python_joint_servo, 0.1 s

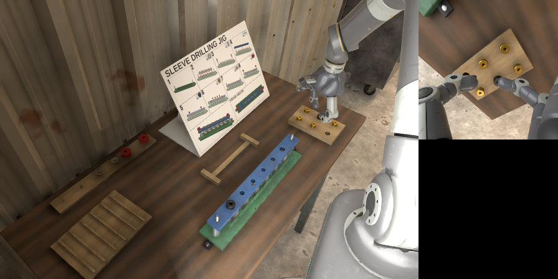R joints 73 42 7 98 -20 48 -23, 278 -525 74, -1 1 -100, 62 -79 -1, 33, tips 0 -29 157, 30 123 159, 0 26 160, -30 124 157. Torso joints 814. Base. Camera 217 410 816, 32 -62 -72, -88 -47 2
arm.servo_j([1.276, 0.728, 0.131, 1.709, -0.354, 0.844, -0.393])
arm.gripper.move(0.033)
arm.move_thumb(0.000, -0.029, 0.157)
arm.move_index(0.030, 0.123, 0.159)
arm.move_middle(0.000, 0.026, 0.160)
arm.move_ring(-0.030, 0.124, 0.157)
torso.move(0.814)
base.move(0.000, 0.000, 0.000)

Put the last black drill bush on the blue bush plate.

arm.servo_j([1.293, 0.803, 0.112, 1.616, -0.338, 0.848, -0.385])
arm.move_thumb(0.000, -0.030, 0.158)
arm.move_index(0.030, 0.125, 0.157)
arm.move_middle(0.000, 0.027, 0.160)
arm.move_ring(-0.030, 0.124, 0.158)
